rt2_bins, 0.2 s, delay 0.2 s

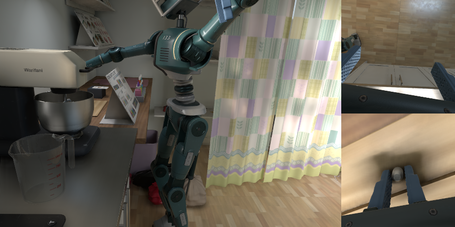R 592 -485 875, 14 -6 -99, -45 -89 -1, 21. L 143 607 1383, -29 13 -95, 42 91 0, 110. Base. Camera 533 1240 1321, -34 -89 -30, -94 34 5

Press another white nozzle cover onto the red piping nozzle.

0 128 128 128 128 128 128 239 128 128 128 128 128 128 0 128 128 128
